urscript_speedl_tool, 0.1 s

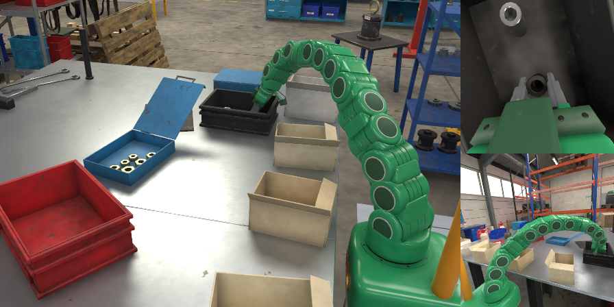R 110 746 1673, -38 91 17, 40 -1 92, 37. Camera 1688, 1 49 87, 100 -1 0

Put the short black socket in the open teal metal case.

speedl(in_tool([0.000, 0.000, 0.000, -0.02, 0.00, -0.01]), a=5)
rq_move(255)
